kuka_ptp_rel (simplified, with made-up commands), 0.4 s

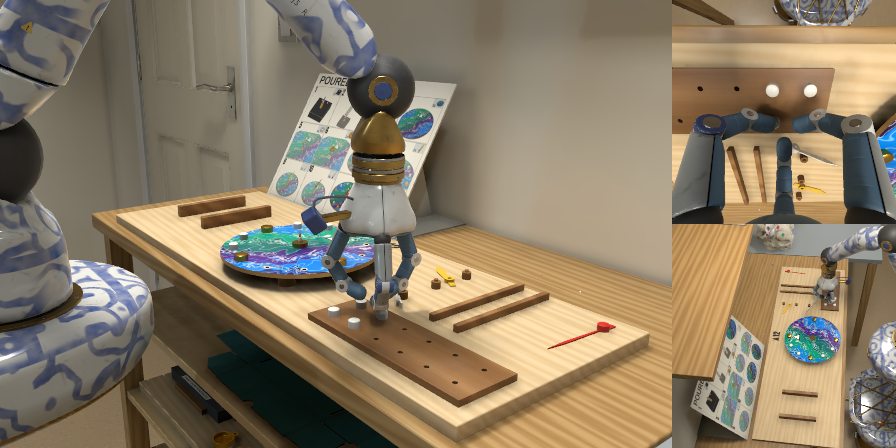R joints 23 27 -9 112 6 42 -96, 423 -210 44, -1 1 -100, 49 87 1, 21, tips 0 -19 132, 16 9 133, -16 9 133. Torso joints 490. Base. Camera -52 -783 355, 57 78 -28, 81 -59 -1

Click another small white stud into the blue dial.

PTP_REL {A1 1.36, A2 2.38, A3 0.34, A4 -0.63, A5 0.46, A6 -1.72, A7 -1.37}
GRIP(20.9)
